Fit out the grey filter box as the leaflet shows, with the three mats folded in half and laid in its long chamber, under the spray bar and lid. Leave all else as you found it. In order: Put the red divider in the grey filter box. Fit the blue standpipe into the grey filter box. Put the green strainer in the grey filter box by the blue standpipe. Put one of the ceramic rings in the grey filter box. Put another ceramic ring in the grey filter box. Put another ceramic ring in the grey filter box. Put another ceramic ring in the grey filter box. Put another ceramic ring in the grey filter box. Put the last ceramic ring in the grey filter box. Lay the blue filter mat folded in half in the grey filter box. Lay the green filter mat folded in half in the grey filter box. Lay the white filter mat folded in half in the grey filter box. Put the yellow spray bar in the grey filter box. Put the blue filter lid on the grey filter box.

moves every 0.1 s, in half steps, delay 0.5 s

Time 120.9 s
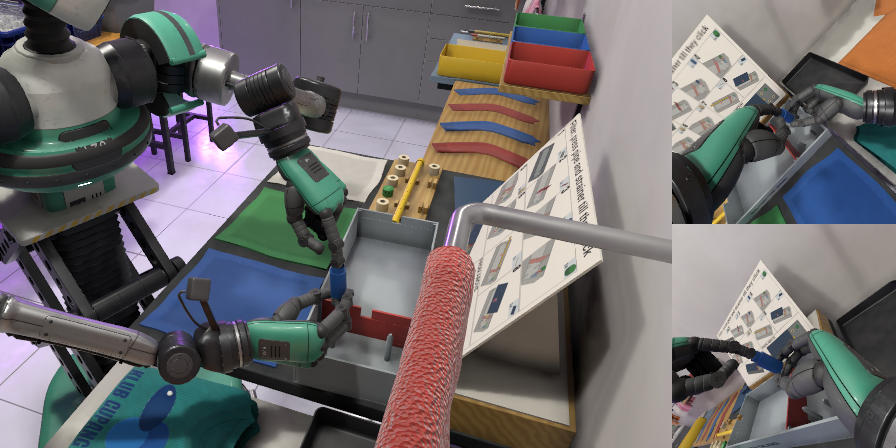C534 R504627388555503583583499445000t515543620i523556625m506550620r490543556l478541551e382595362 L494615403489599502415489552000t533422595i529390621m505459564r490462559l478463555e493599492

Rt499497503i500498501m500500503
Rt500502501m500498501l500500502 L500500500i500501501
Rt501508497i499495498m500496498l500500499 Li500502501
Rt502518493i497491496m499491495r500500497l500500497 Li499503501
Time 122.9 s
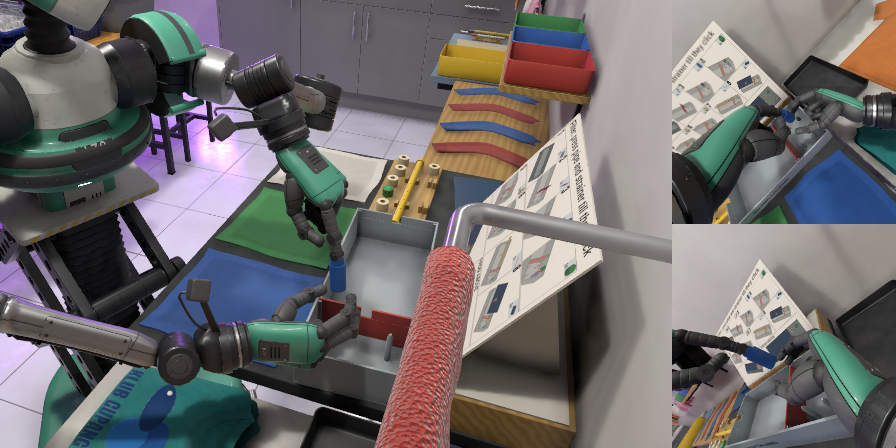C534 R504627388555503583583499445034t515523624i524571625m506571625r490540566l479538559e382595362 L494613403489599502415490552000t533422595i529390622m505459564r490462559l478463555e493597491

hold
Li500498499
L498504500
L498510500502500500500
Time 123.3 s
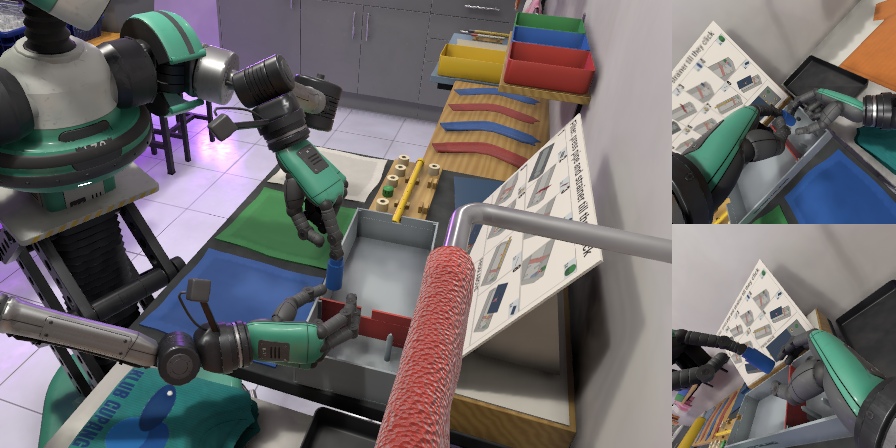C534 R504627388555503583583499445034t515522624i524571625m506571625r490540566l479539559e382595362 L494613403489599502415490552000t533422595i528392622m505459564r490462559l478463555e493597491

L498514500504500500500
L498516500
L498516500502500498500i500501500
L498516500504500498500
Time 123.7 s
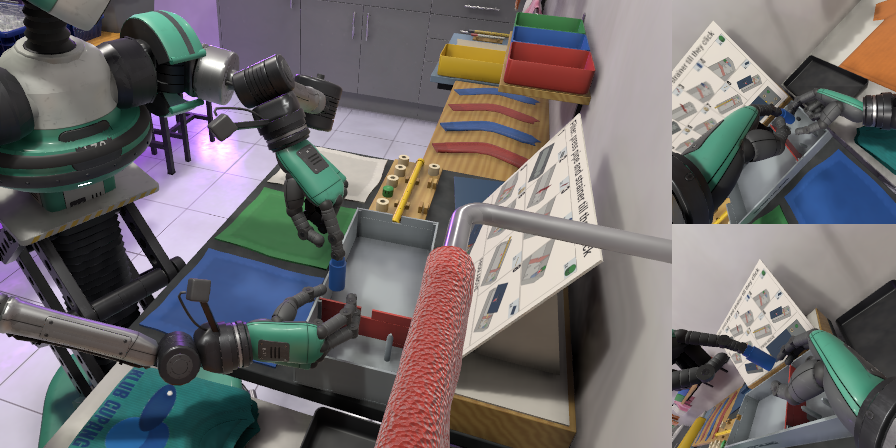C534 R504627388555503583583499445034t515522624i524571625m506571625r490540566l479539559e382595362 L494613403489599501415490552000t533422595i529389621m505459564r490462559l478463555e493597491

L498514500i500501501
L498516500504500500500i500501501
L500516500
L500516500502500500500
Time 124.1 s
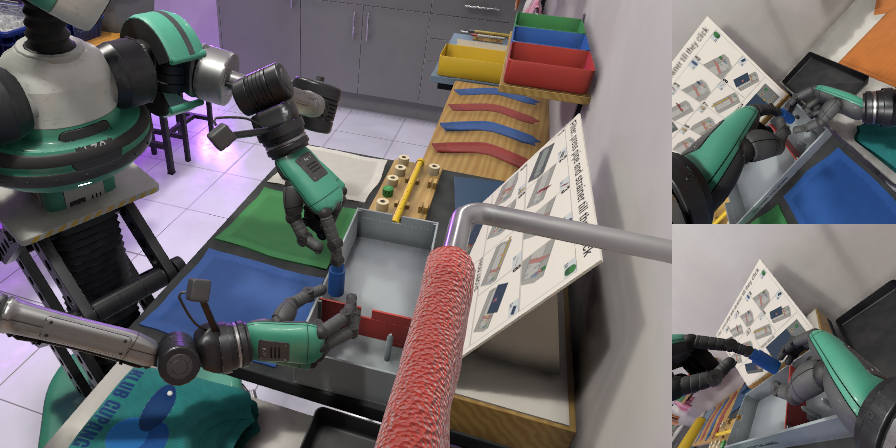C534 R504627388555503583583499445034t515522624i524571625m506571625r490540566l479539559e382595362 L494616403489599503415489552000t533422595i529389621m505459564r490462559l478463555e493598491

L498514500502500500500i501500500
L498514500504500500500
L498510500
hold
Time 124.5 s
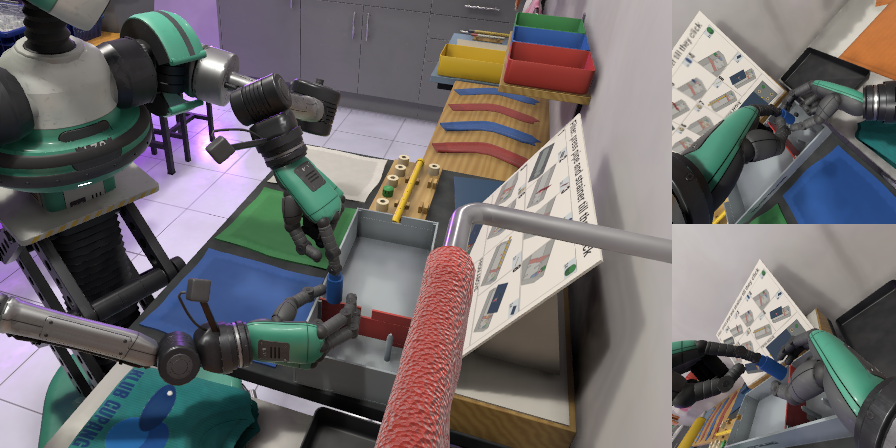C534 R504627388555503583583499445034t515522624i524571625m506571625r490540566l479539559e382595362 L494619403490599506415488552000t533422595i529390622m505459564r490462559l478463555e493599491

hold
Li499499500
hold
hold
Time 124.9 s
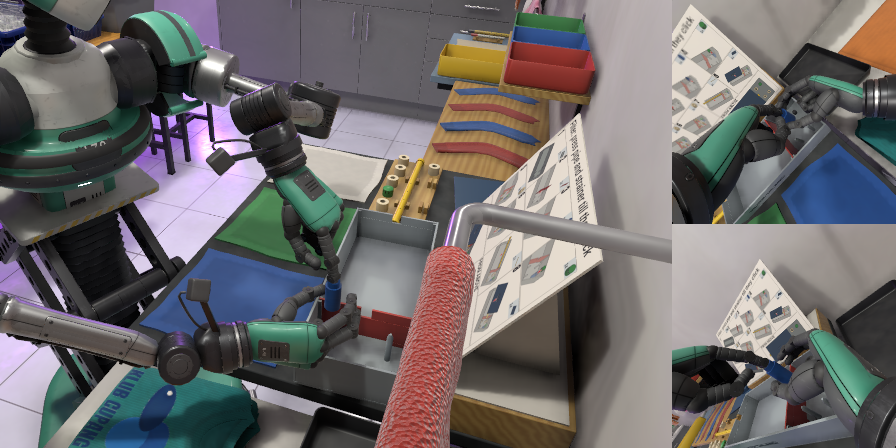C534 R504627388555503583583499445034t515522624i524571625m506571625r490540566l479539559e382595362 L494622403489599508415487552000t533422595i529391622m505459564r490462559l478463555e492601490

Li500499499
Li500500499
Rt500504500i500496500m500496500
hold
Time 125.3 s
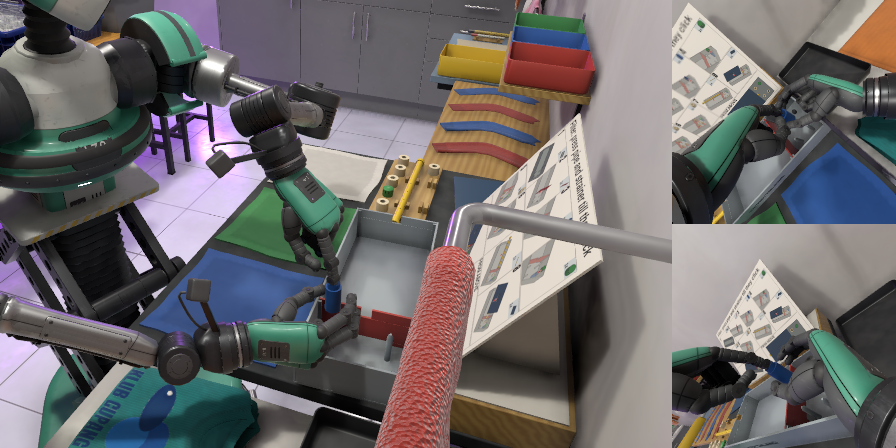C534 R504627388555503583583499445034t515522624i524571625m506571625r490540566l479539559e382595362 L494622403489599508415487552000t533422595i529390622m505459564r490462559l478463555e492601490

Rt500504500i500495500m500496500 Li500501500
Rt500503500i500495500m500496500
Rt500499500i500495500m500496500 Li500502501
Rt500498500i500495500m500495500
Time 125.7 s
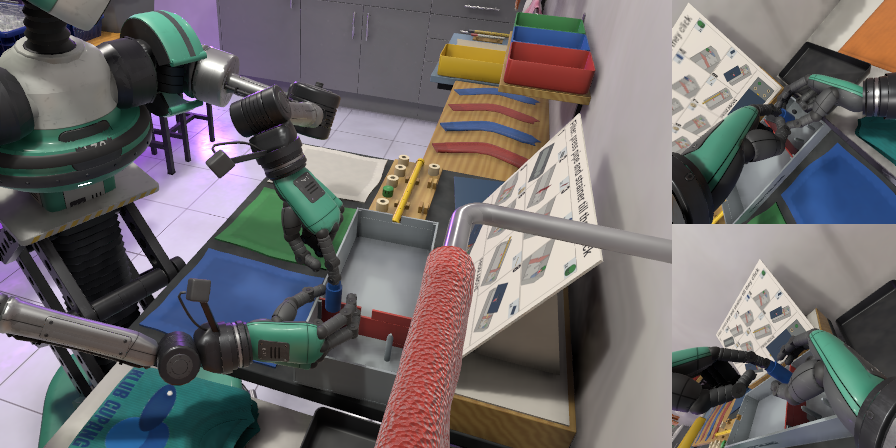C534 R504627388555503583583499445032t515523624i524570625m506571625r490540566l479539559e382595362 L494622403489599508415487552000t533422595i529390621m505459564r490462559l478463555e492601490

Ri500495500m500495500
Ri500495500m500495500
Ri500495500m500495500
Ri500498500m500495500
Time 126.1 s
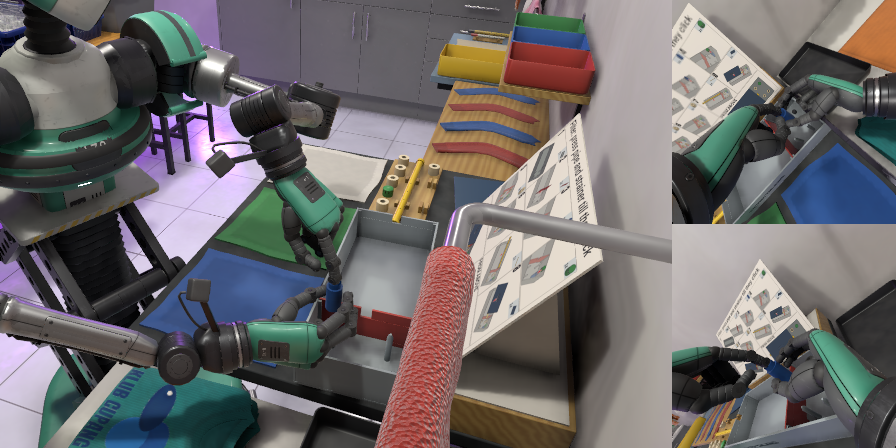C534 R504627388555503583583499445024t515526624i524564625m506566625r490540566l479539559e382595362 L494622403489599508415487552000t533422595i529390620m505459564r490462559l478463555e492601490

Ri499500500m500495500
Rt500506499i499497499m500498499
Rt502525493i498488495m499491495r500501498l500501499 Li501499500
Rt504541484i496480491m499483490r500500497l501500497
